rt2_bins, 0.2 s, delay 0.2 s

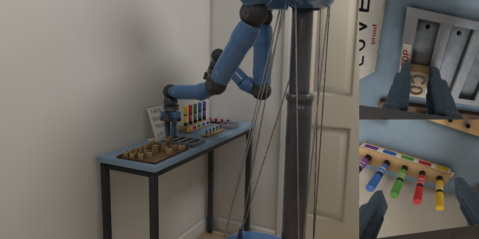R 372 -357 224, 29 -14 -95, -13 97 -19, 94. L 509 -72 41, 0 0 -100, -96 28 0, 25. Base. Camera -67 2035 531, 24 -95 -18, -97 -24 0

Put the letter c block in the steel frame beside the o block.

0 128 128 128 128 128 128 0 128 128 128 129 128 128 147 128 128 128
